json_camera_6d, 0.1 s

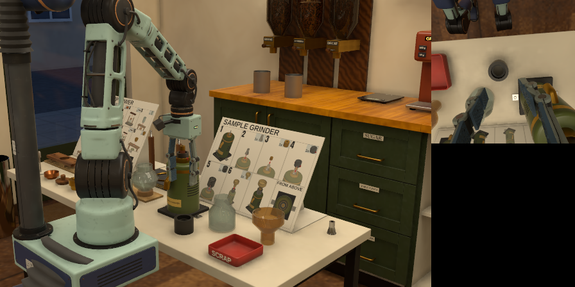R -96 94 1533, 0 97 26, -84 -15 52, 60. Base. Camera 656, 0 -97 -26
{"arm": {"position": [-0.096, 0.094, 1.533], "rotation": [-0.545, 0.216, -0.810, -0.839, -0.146, 0.525], "gripper": 0.060}, "base": [0.000, 0.000, 0.000]}

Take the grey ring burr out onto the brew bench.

{"arm": {"position": [-0.097, 0.052, 1.541], "rotation": [-0.784, 0.153, -0.602, -0.621, -0.201, 0.757], "gripper": 0.058}, "base": [0.000, 0.000, 0.000]}
